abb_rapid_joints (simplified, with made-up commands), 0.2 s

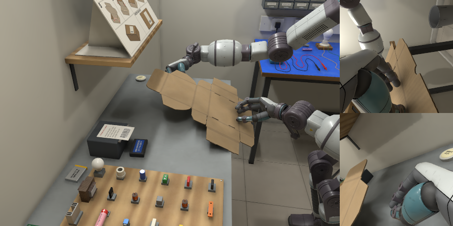R joints 50 24 -16 57 102 -66 -10, 804 -188 836, -23 90 -37, 97 24 -1, 0, tips 21 51 152, 31 65 155, 5 63 154. L joints 2 25 -29 124 27 -23 -82, 498 5 808, 90 -7 -43, 2 99 -12, 40, tips 20 -28 153, 30 -89 155, 6 -88 154. Torso joints 513. Base. Camera 626 1035 1467, 14 -82 -55, -99 -17 -1
T_ROB_R: MoveAbsJ [50.2,24.3,-16.4,56.5,101.7,-65.7,-10.2], v10, fine, tool0;
T_ROB_R: g_MoveTo 0.0;
T_ROB_R: Set_thumb [20.5,50.8,152.3];
T_ROB_R: Set_index [30.6,65.0,154.7];
T_ROB_R: Set_middle [5.5,63.3,154.3];
T_ROB_L: MoveAbsJ [2.2,25.1,-28.9,123.8,26.8,-23.3,-82.4], v10, fine, tool0;
T_ROB_L: g_MoveTo 40.3;
T_ROB_L: Set_thumb [20.0,-27.7,152.8];
T_ROB_L: Set_index [30.1,-88.6,154.7];
T_ROB_L: Set_middle [5.9,-88.3,154.4];
Set_torso [513.4];
Set_base [0.0,0.0,0.0];

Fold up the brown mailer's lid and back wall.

T_ROB_R: MoveAbsJ [49.5,22.7,-17.2,58.7,100.1,-63.5,-8.5], v200, fine, tool0;
T_ROB_R: Set_thumb [21.4,53.5,151.5];
T_ROB_R: Set_index [30.3,63.9,154.7];
T_ROB_R: Set_middle [6.2,63.7,154.2];
T_ROB_L: MoveAbsJ [2.2,25.2,-29.0,123.7,27.1,-23.2,-82.3], v10, fine, tool0;
T_ROB_L: g_MoveTo 40.8;
T_ROB_L: Set_thumb [24.0,-27.0,152.9];
T_ROB_L: Set_middle [5.9,-87.8,154.4];
Set_base [0.2,0.0,0.0];
